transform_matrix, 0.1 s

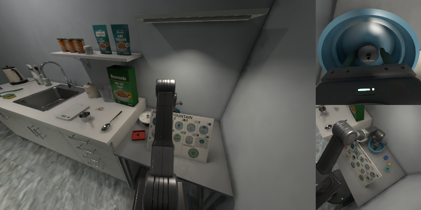R 713 -87 42, 0 0 -100, -95 -32 0, 69. Base. Camera -79 4 720, 82 4 -57, 5 -100 0
matrix: 0.324 -0.946 -0.001 0.713 -0.946 -0.324 -0.005 -0.087 0.004 0.002 -1.000 0.042; gripper: 0.069
base: 0.000 0.000 0.000

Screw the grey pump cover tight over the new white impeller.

matrix: 0.706 -0.708 0.000 0.713 -0.708 -0.706 -0.004 -0.087 0.003 0.003 -1.000 0.042
